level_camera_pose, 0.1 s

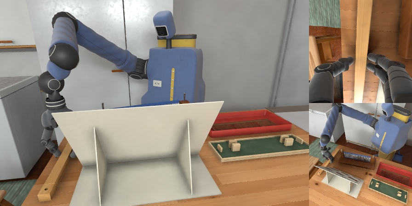R -344 400 613, -1 100 1, 99 1 13, 38, tips 0 -31 177, 15 30 178, -15 29 178. Base. Camera 1283, -1 33 94, 100 2 0
R414600403499600501599501513038t500500500i500500500m500500500 B500500500

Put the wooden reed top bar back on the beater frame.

R414600403499600501599501513028t500505500i500495500m500495500
